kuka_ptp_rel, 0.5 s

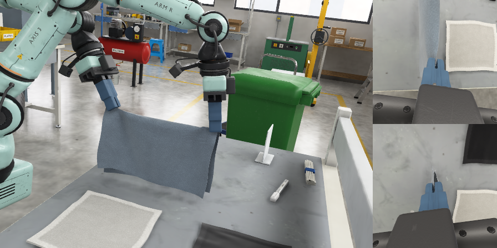R joints 48 4 -26 81 4 65 1, 95 -648 1009, 4 -15 -99, -97 -25 0, 2. L joints -56 46 28 84 -22 42 -12, 86 -384 1013, -14 -55 -82, -99 15 7, 2. Torso joints 283. Camera -676 -796 1273, 91 26 -32, 31 -95 11

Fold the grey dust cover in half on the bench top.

R: PTP_REL {A1 0.03, A2 -0.05, A3 -0.02, A4 0.06, A5 0.03, A6 -0.02, A7 -0.06}
R: GRIP(3.5)
L: PTP_REL {A1 -0.04, A2 -0.05, A3 -0.02, A4 0.07, A5 -0.02, A6 -0.04, A7 0.06}
L: GRIP(3.7)
